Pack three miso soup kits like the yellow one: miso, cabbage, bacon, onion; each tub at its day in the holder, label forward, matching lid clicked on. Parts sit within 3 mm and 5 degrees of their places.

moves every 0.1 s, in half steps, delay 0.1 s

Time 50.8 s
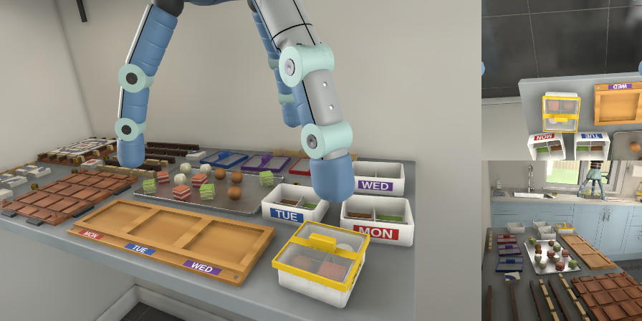C520 R500513301501600500452500588142t500418647i571541647m429541647e422419280

hold
B504500505
B516502517
B531504534
B544507548
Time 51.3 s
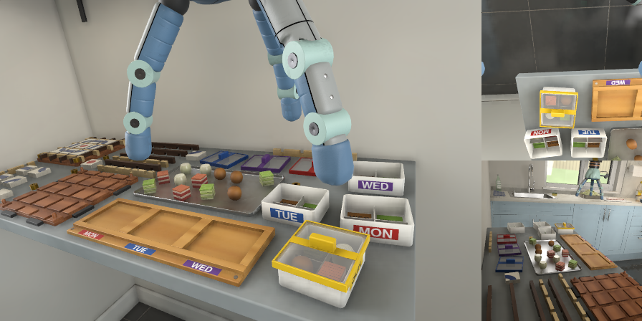C520 R502513306501600501449500586142t500418647i571541647m429541647e424419282

B553508558
B556509562
B555509562
B549508555
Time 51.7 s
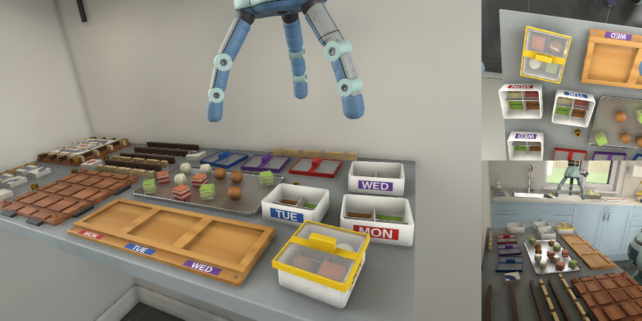C520 R513514341501600500435500576142t500418647i571541647m429541647e439419301

B539506544
B527504531
B511502514
hold
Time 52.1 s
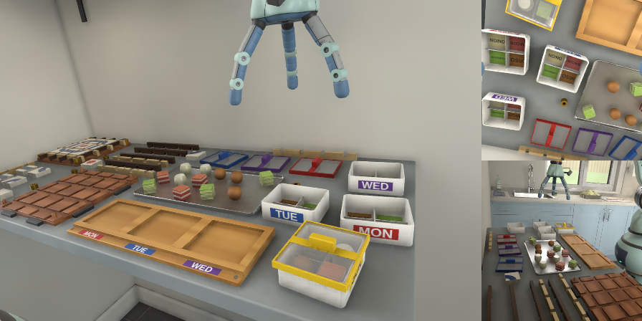C520 R517514365501600500426500567142t500418647i571541647m429541647e448419319

hold
hold
hold
hold
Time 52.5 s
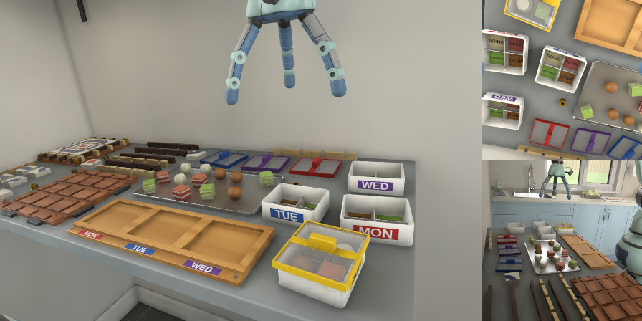C520 R515513364501600501426500568142t500418647i571541647m429541647e448419319

hold
hold
R500516500t500511500i491495500m509495500
R501536502500498500500t500512500i490494500m510494500
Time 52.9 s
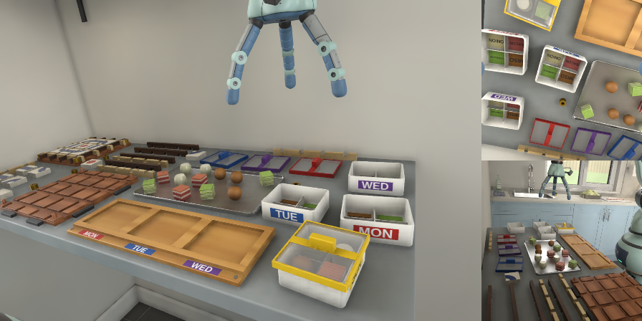C520 R516514364501600501426500568142t500418647i570541647m429541647e448419319

R503560503500494500500t500511500i491495500m509495500
R503578503500488500500t500507499i492495499m508495499
R501592504500486500500t500506500i497498500m503498500
R502590506500486500500i497498500m503498500
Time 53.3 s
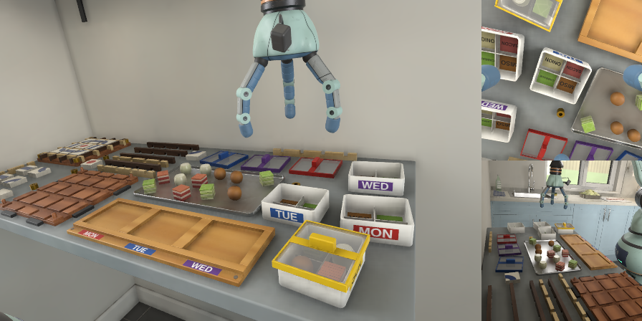C520 R516528365500600500422500563117t500433647i558533647m442533647e453422322

R506576508500488500500t500498501i495497501m505497501
R509564511500488500500t500509501i480488500m520488500
R507558512500490500500t500501500i496498500m504498500
R506558511500492500500t500516500i484491499m516491499
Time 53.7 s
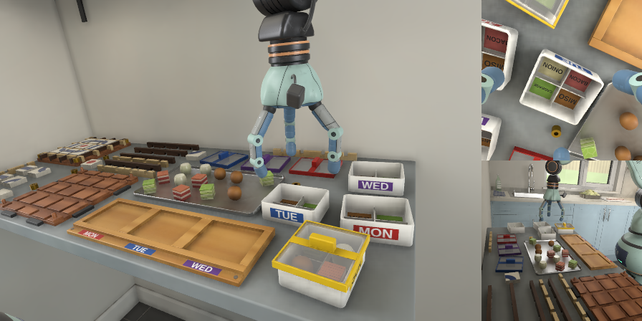C520 R518545367500600500417500555097t500438648i547527648m453527648e460428328

R505548506500494500500t500497499i510506499m490506499
R503536503500494500500
R500520500
R500506500
